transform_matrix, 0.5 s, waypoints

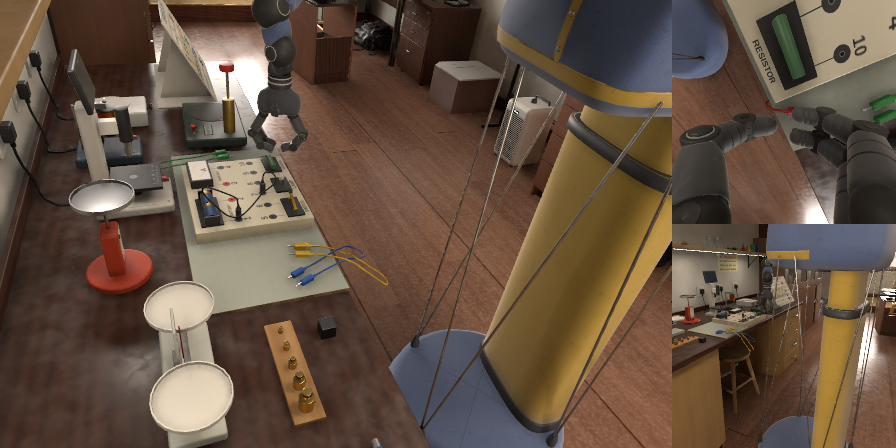R 557 -440 807, 1 0 -100, 94 -33 1, 15, tips 0 -20 158, 15 18 160, -15 18 160. Base. Camera 733 730 1431, -24 -77 -59, -97 24 9
matrix: 0.334 0.942 0.011 0.557 0.942 -0.334 0.004 -0.440 0.007 0.009 -1.000 0.807; gripper: 0.015; thumb: 0.000 -0.020 0.158; index: 0.015 0.018 0.160; middle: -0.015 0.018 0.160
base: 0.000 0.000 0.000

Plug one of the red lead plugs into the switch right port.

matrix: 0.301 0.954 0.013 0.557 0.953 -0.301 0.013 -0.443 0.017 0.009 -1.000 0.771; gripper: 0.016
